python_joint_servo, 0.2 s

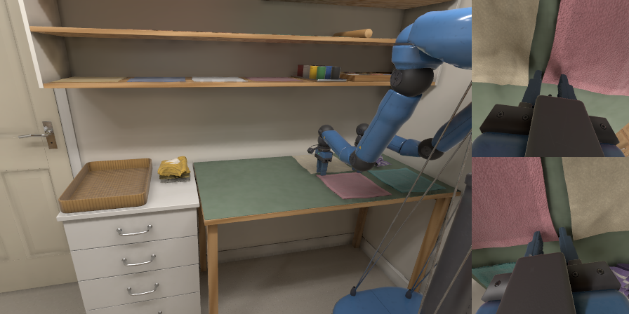R joints -23 24 74 1 -100 -67, 536 -22 30, -4 0 -100, 100 -1 -4, 32. L joints -2 18 84 0 -104 -88, 538 196 31, -4 0 -100, -100 1 4, 32. Torso joints 694. Base. Camera -653 939 620, 91 -20 -36, -21 -98 2
right.servo_j([-0.396, 0.423, 1.298, 0.014, -1.754, -1.167])
right.gripper.move(0.032)
left.servo_j([-0.042, 0.315, 1.463, 0.002, -1.814, -1.537])
left.gripper.move(0.032)
torso.move(0.694)
base.move(0.000, 0.000, 0.000)

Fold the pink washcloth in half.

right.servo_j([-0.396, 0.422, 1.267, 0.013, -1.719, -1.167])
left.servo_j([-0.043, 0.309, 1.439, 0.002, -1.782, -1.536])
